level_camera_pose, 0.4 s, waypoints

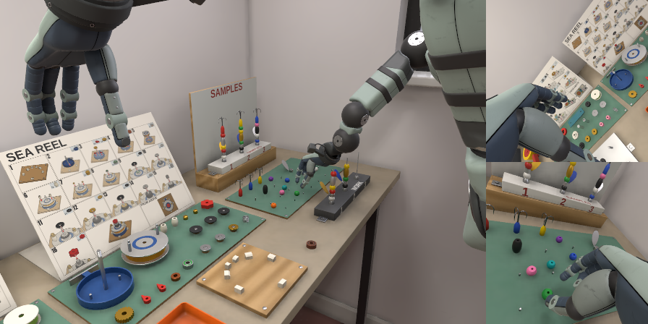R 161 463 1020, -41 91 -9, -24 -1 97, 14, tips 13 21 105, 13 59 106, 5 36 62, -8 34 55. L -152 96 348, 1 100 -1, 81 -1 -59, 81, tips 13 10 103, 18 -89 104, 3 -89 105, -11 -90 102. Base. Camera 1294, -1 36 93, 100 3 0
R540616505459591491476499597014t500500500i500500500m500500500r500500500 L462524337501600499581499441081t500500500i500500500m500500500r500500500 B500500500

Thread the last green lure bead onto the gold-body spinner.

R539623505459591490475499597014r500500499
